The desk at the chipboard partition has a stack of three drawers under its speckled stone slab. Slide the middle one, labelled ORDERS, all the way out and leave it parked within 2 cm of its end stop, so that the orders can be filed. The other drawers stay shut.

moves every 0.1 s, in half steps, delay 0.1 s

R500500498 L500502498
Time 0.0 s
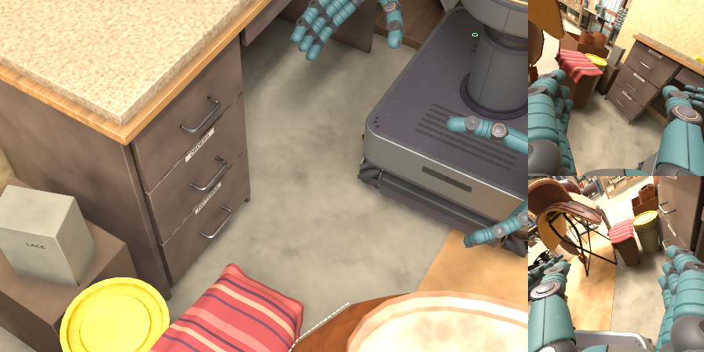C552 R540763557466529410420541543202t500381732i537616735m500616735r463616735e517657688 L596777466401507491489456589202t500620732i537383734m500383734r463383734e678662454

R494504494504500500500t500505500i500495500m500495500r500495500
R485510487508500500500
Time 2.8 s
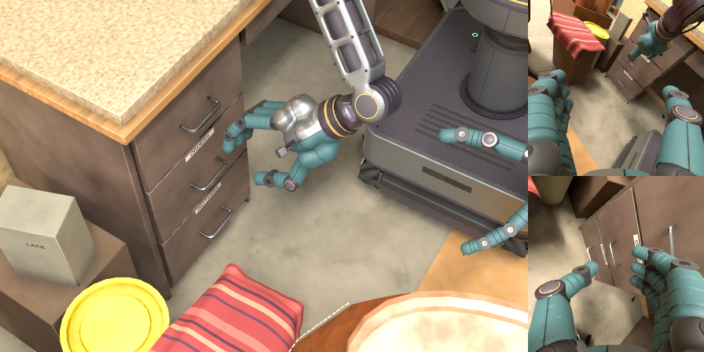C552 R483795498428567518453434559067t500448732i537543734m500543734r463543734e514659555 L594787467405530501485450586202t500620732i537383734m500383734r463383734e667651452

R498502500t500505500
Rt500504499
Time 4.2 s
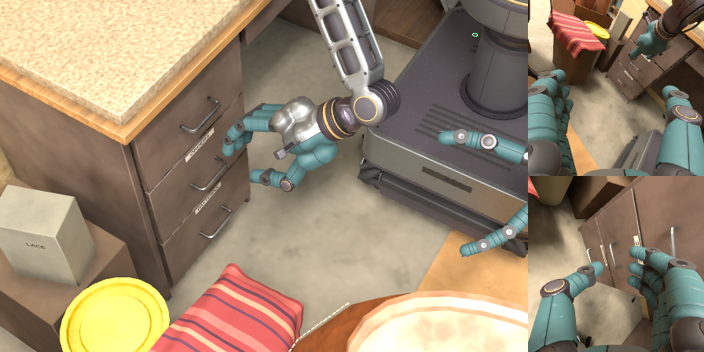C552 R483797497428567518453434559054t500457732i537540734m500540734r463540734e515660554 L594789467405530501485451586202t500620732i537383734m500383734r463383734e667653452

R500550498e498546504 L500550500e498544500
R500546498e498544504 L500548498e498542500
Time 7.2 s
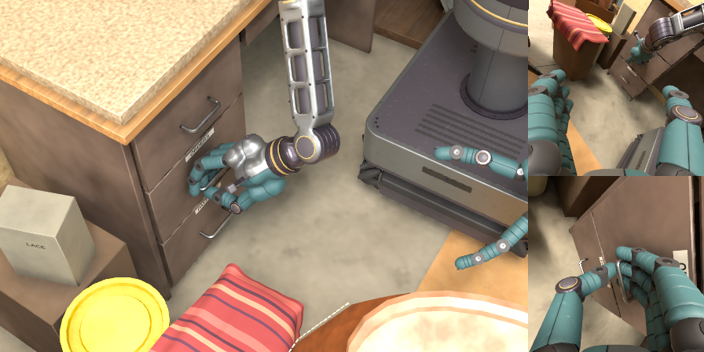C552 R456831504428566518454434559000t500490726i537509730m500515732r463512731e520688559 L594801467405530501485451586202t500620732i537383734m500383734r463383734e667666452

Rt500515493m500488496r500493498
Ri500498500
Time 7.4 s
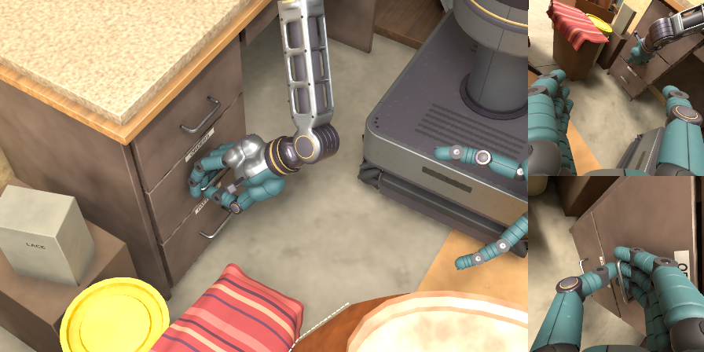C552 R456831504428567518453434558000t500491726i537507729m500514732r463510731e519688559 L594801467405530501485451586202t500620732i537383734m500383734r463383734e667666452

R498496500r500494498
Rt500516493m500489496r500494498
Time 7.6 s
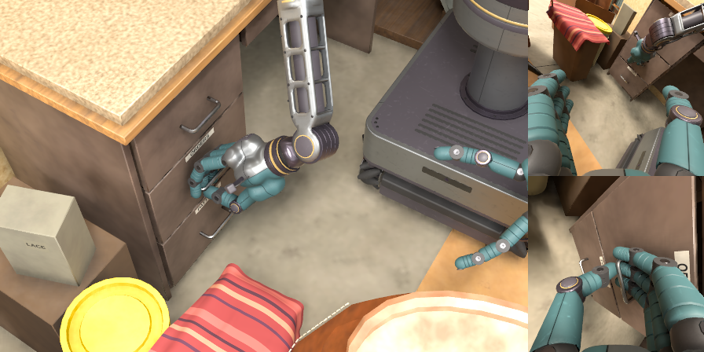C552 R456831504428567518453434558000t500491726i537506729m500513732r463509731e519688559 L594801467405530501485451586202t500620732i537383734m500383734r463383734e667666452

Ri500499500m500488496r500494498
R500494498i500498500r500494498
R508494494m500488495r500494498
R519494487t500516492i500498500r500494498
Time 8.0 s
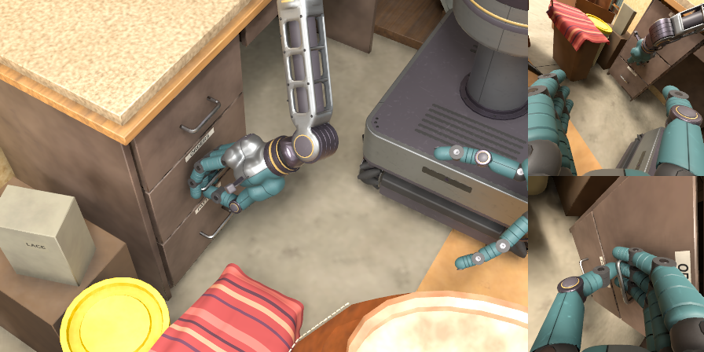C552 R456831504428567518453434558000t500492727i537505730m500511733r463508731e519688559 L594801467405530501485451586202t500620732i537383734m500383734r463383734e667666452

R535494476498502498500i500497500m500488495r500493498
R552494463t500517492i500496499m500488496r500491497
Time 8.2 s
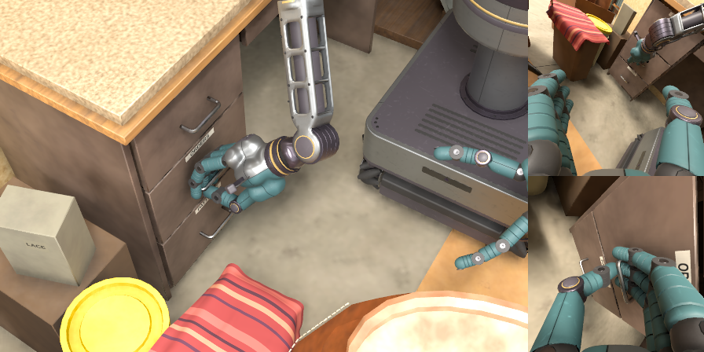C552 R456831504428567518453434559000t500493727i537505730m500512733r463510732e519688559 L594801467405530501485451586202t500620732i537383734m500383734r463383734e667666452

R572492452498500498500i500496499m500487495
R583492446498500498500t500517492r500489496
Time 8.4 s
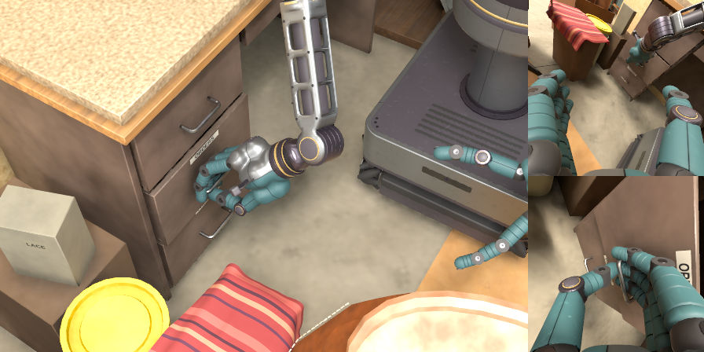C552 R461832501429568518452435559000t500494727i537503730m500513734r463511733e520688558 L594801467405530501485451586202t500620732i537383734m500383734r463383734e667666452

R593492439498502496500e530508466 L500502500
R603492433498502496500t500518490i500497499m500484494r500488495e538512462
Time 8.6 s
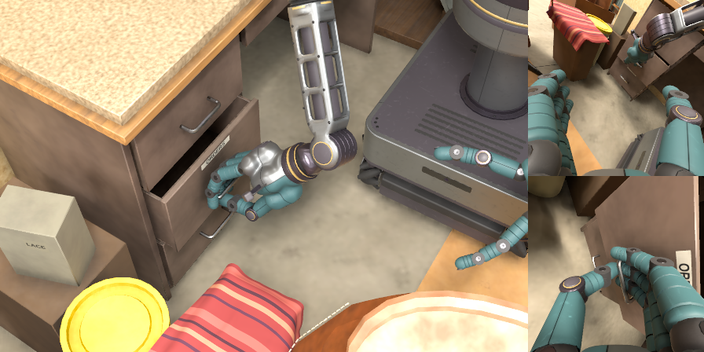C552 R468831496429569517451436559000t500494728i537501729m500514734r463511733e522688555 L594801467405530501485451586202t500620732i537383734m500383734r463383734e667666452

R607492430
R607492429498502498500
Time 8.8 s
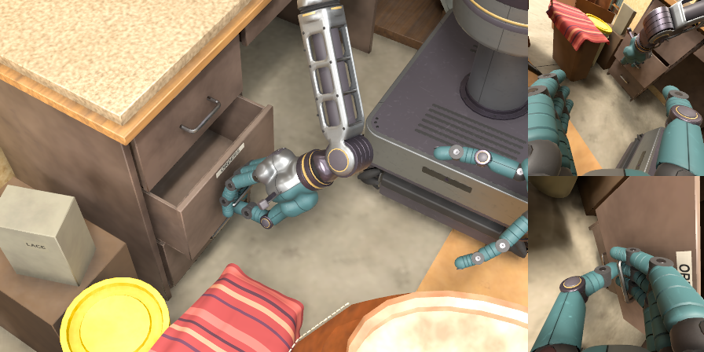C552 R477832490431570516450437560000t500494728i537500729m500514735r463511733e526689552 L594801467405530501485451586202t500620732i537383734m500383734r463383734e667666452

R607492431498502496500 L502500498
R607492431496500496500r500486495
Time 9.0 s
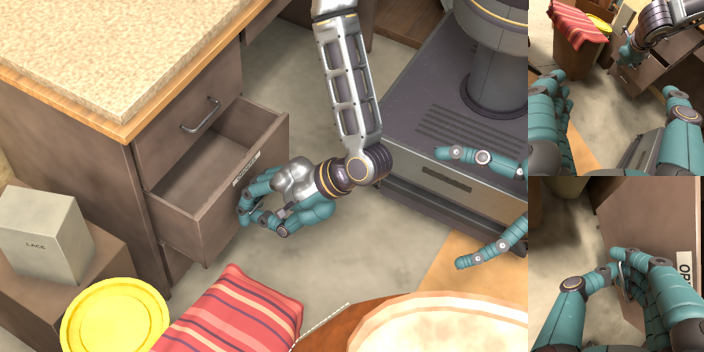C552 R489832483432571516450438560000t500495728i537499728m500514735r463511733e533691544 L594801467405530501485451586202t500620732i537383734m500383734r463383734e667666452

R607492430496500496500
R607492430e558512457 L500502498
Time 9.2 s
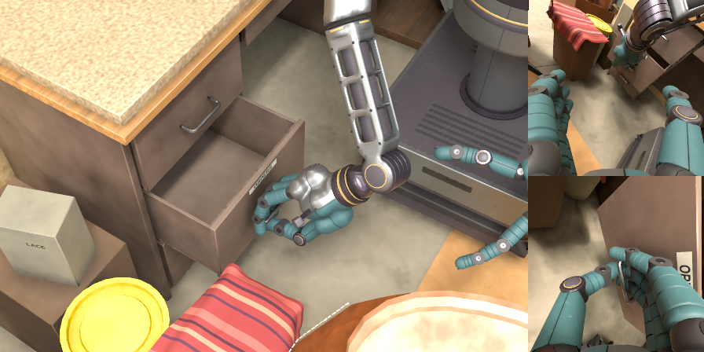C552 R496832478432572515449439561000t500495728i537499728m500514735r463511733e536691542 L594801467405530501485451586202t500620732i537383734m500383734r463383734e667666452

R605492431498502496500e562512459
R605492431496502496500e564508459
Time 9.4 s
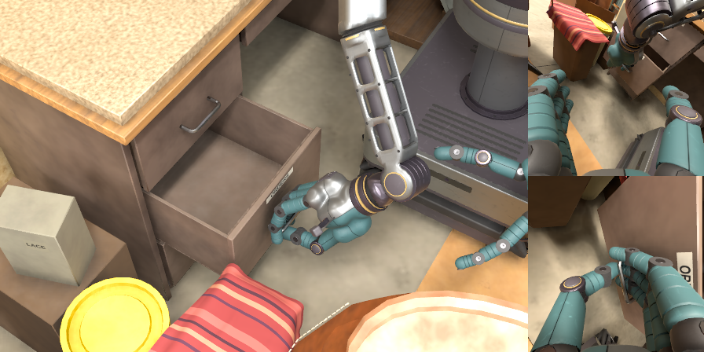C552 R508832470434573515448441561000t500495728i537499728m500514735r463511733e545694536 L594801467405530501485451586202t500620732i537383734m500383734r463383734e667666452

R593490437e558504463
R581490446496500498500e548502468
